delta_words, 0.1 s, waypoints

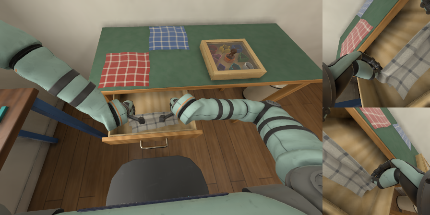R 67 482 219, 1 99 -11, -8 11 99, 0, tips 13 38 102, 19 48 104, 4 49 104. L -127 481 202, 1 99 -10, 9 -10 -99, 0, tips 12 -40 102, 21 -45 105, 3 -46 104. Base. Head -5 50. Camera 1253, 2 89 45, 100 -2 0

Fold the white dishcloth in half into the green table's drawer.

R right 1 down 6 away 6 tipaway 0t504520489i498485493m500492497 L down 6 away 7 tipaway 1t504479488i496516492m500507496 B500500500 E497497
